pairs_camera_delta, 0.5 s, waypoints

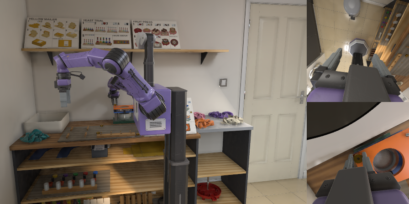R -367 15 2216, 4 87 50, 99 1 -10, 28. L -447 4 1178, 0 98 17, -18 -17 97, 94. Base. Camera 1417, 0 -98 -17

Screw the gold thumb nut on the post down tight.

R: position x=+0 y=-1 z=-1 rotation rx=+0.4 ry=+18.1 rz=+3.1 grip=-6 | L: position x=-1 y=+0 z=-1 | base forward=+0 left=+0 turn_left=+0.0
